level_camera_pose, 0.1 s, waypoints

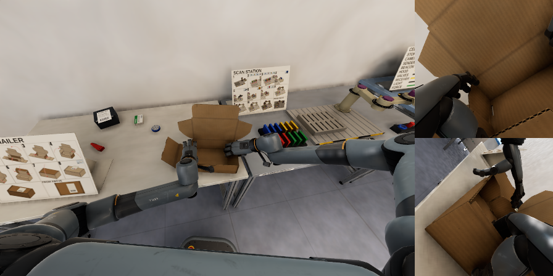R 143 629 415, -11 94 32, -99 -13 4, 40, tips 17 26 123, 27 83 125, 6 80 124, -15 78 121. L -70 608 380, -2 97 25, 11 25 -96, 96, tips 18 35 108, 32 -128 108, 6 -129 109, -20 -129 106. Base. Head 4 50. Camera 666, 0 76 65, 100 0 0
R536657354489594532401487504040t500500500i500500500m500500500r500500500 L482652345498597525511525404096t500500500i500500500m500500500r500500500 B500500500 E500500

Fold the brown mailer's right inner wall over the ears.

R537657354478592532403476504031t500505500i500494500m500497500r500499500 L482654345498598522512522403096t499501499m500508505 E497500
